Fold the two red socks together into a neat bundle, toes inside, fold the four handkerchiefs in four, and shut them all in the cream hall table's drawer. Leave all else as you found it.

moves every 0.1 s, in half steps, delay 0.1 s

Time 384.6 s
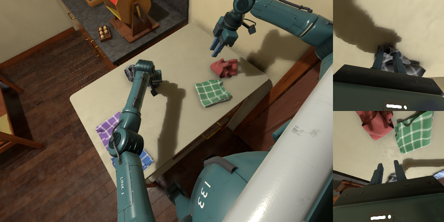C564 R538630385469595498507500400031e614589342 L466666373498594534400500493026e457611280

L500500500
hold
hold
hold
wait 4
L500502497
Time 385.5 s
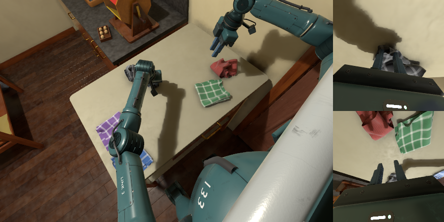C564 R538630385469595498507500400031e614589342 L466666373498594534400500493026e457612280

L506502488500506500500
L509504473500512500500
L513504465500516500500
L513504462498518501500
L515504461498518501500
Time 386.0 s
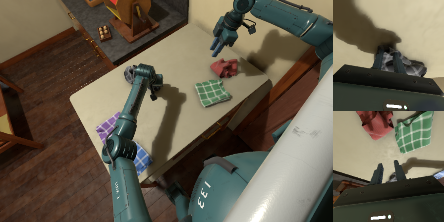C564 R537630385469595498507500400031e614589342 L469666368501594535400500503026e451615276

L515504461497518500500
L515504461497518500500
L515504461500518500500
L509504460500520500500
L504504459497522500500
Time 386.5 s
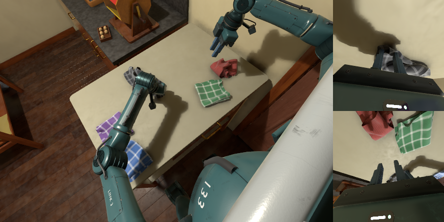C564 R538630385469595498507500400031e614589342 L473666357507594534402500520026e442620269

L499504460497522500500
L499504460498524501500
L499504460498524501500
L499504460498522501500
L498504458498522501500
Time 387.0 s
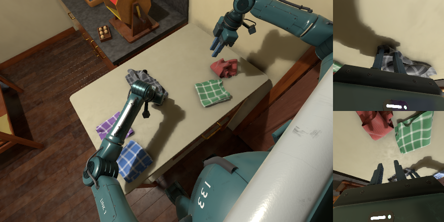C564 R538630385469595498507500400031e614589342 L473666347513594532408500540026e435623261

L500504457497522500500
L498504458499522498500
L498504461500524500500
L493504462498524501500
L486504463498524501500
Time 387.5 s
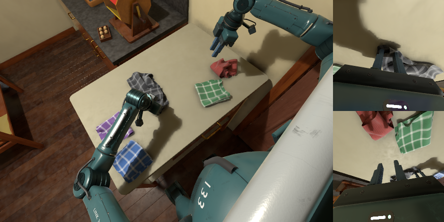C564 R538630385469595498507500400031e614589342 L473666336520594529419500558026e429624253

L482504464498522501500
L482504464498522501500
L483504465497524500500
L482504464497524500500
L482504464498522501500
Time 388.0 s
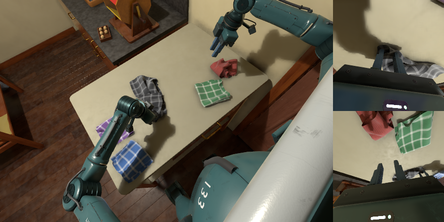C564 R538630385469595498507500400031e614589342 L468666326526594523433500574026e423624246

L482504464500522500500
L482502464500522500500
L482502464498522501500
L486504475498516501500
L494502489
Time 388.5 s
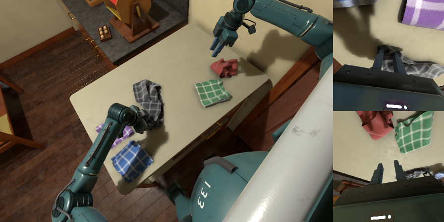C564 R538630385469595498507500400031e614589342 L464666317529594518449500586026e418623238

hold
hold
R484506482495512504500
R467512467488524507497 L498502501500502500500
R459514461486530508500
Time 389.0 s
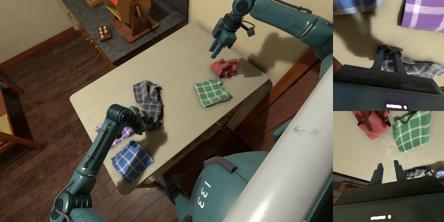C564 R535631383467594498501498400031e614589342 L463666316530594517450500587026e418622237

R459514461486530508500
R461514459486528508500 L500502500500500500497
R462512461486528508500 L500502500500500500490
R459512461486528508500
R461514462486528508497 L501502502500498500509
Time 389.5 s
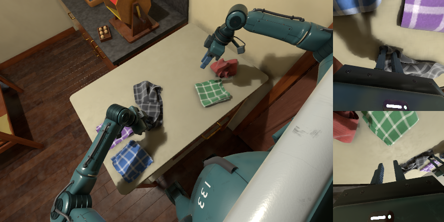C564 R525635372460591496474484405028e614591342 L463666316530594517451500587017e418622237

R463518463483528508500
R466522463481526508500
R467524465478522507500e491504505 L500502500
R469524463476522508500
R467524465476522508500
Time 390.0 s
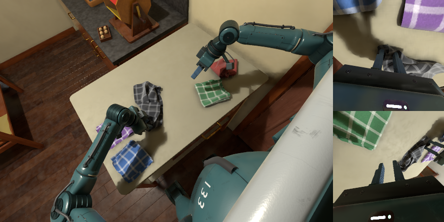C564 R515640362452587491454466418025e612594343 L463666316530594517450500587026e418623237

R469526463476522508497
R470524465478522507500
R470524465476522506497
R467524465475522507500
R469524466476522508500
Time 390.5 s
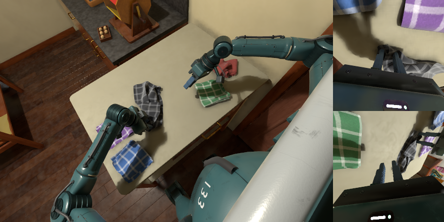C564 R507647352444581483441447439020e610597344 L463666316530594517450500587026e418623237

R466526473476522508500
R464528480476520508500
R462530484477520510500
R462530487477520510497
R460528488479518509497
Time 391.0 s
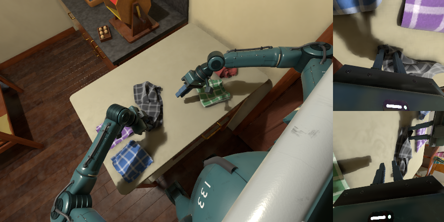C564 R497654346434571478437431465020e607603344 L463666316530594517450500587026e418623237

R457526488481516508500e474520505
R451522485488510504500e462514509
R448518485
R464510490
hold
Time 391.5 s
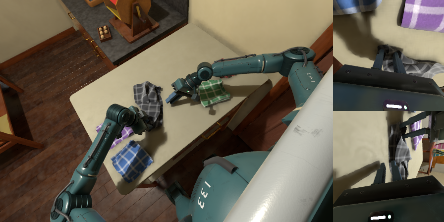C564 R484661342429566476437425480017e597609346 L463666316530594517450500587026e418622237

R500500500
hold
hold
R494504499
R486506498
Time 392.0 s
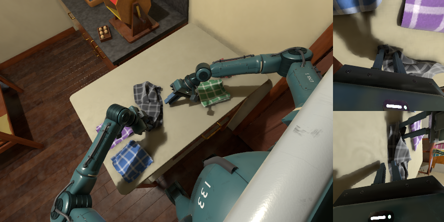C564 R484661342429566477437425479017e596609346 L463666316530594517450500587026e418622237

R482508496
R482506496
R482504496
R482500496
R482500496
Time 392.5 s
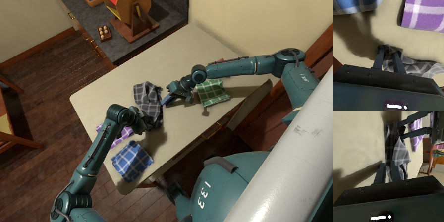C564 R479662341429566477437425479017e592611347 L463666316530594517450500587026e418622237

R484500495
R482500494
R481498495
R481498495
R484498495
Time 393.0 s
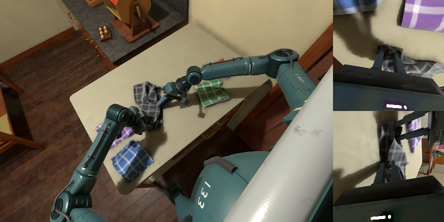C564 R474662339429566477437425479017e587611347 L463666316530594517450500587026e418622237

R490498497
hold
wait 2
R497498500500500500483
hold
R497498500
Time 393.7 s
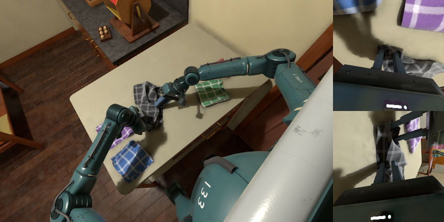C564 R472661339429566477437425479017e585611348 L463666316530594517450500587026e418622237

hold
hold
hold
hold
hold
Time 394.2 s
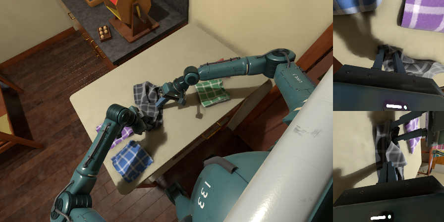C564 R472661339429566477437425479002e585611348 L463666316530594517450500587026e418622237

R499498498 L497482500
R499494498 L496460498502502499500
R497492500500500503500 L496448498503502498500
R498490501501500502500 L493448498504500495500
R498480504508494497500 L481454492504498495500
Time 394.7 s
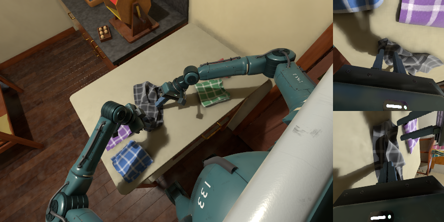C564 R471660339428565477438424479002e585611348 L463658316531593518451500587026e417620237

R495464506515488491500 L466456486505498494500
R492454506519486488500e473454514 L459458484504498492500
R492456506519484488500 L461458482504498492503
R493456508519484488500 L462458484504496492500
R495456509519484488500 L462460484504496492500
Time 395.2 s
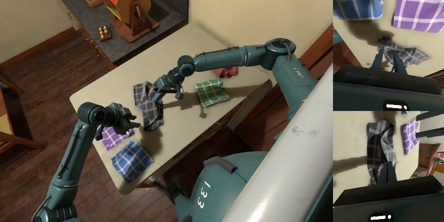C564 R470650340437574479435434462002e580603350 L453646312537590523449500586029e412616230

R496456508519480492500 L467470487504498492500
R501456507518478496500 L475480494505498494500
R503456508516478498500 L479484496505498494500
R503456508516476498500 L479486496504498495500
R503458508518476496500 L478486497502498493500
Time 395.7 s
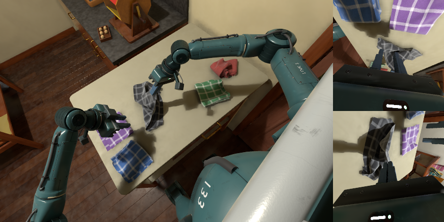C564 R470638342444581481441446440002e575595351 L446639309542586528447499585029e410613223

R503458508518478496500 L478484497502498493500
R502456509516478498500 L479484496505500494500
R503458508516476498500 L478484494505498494500
R503458508516476498500e492470499 L476484496504498495500
R503456508517476499500 L478484497504498495500
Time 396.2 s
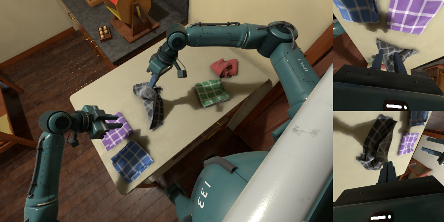C564 R471626344450585482456458421002e572589351 L440635308547582531445500583029e409612219

R505456506516476501500 L484488499504500495500
R509454505514476502500 L488494501504500495500
R512454506514476502500 L491494502502500496500
R512454506514476502500 L491494502502500496500
R511456504514476502500 L492494503504500495500
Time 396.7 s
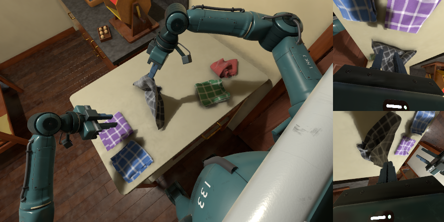C564 R473613346453587484476470408002e572582351 L436632308551579534445500583029e409612218

R509454505512476503500 L492496503504500495500
R511454504512476503500 L491496502502500496500
R511454504514476502500 L491494502502500496500
R511454504514476502500e499474496 L491494502504500495500
R511456504512476503500e499474496 L491494502504500495500
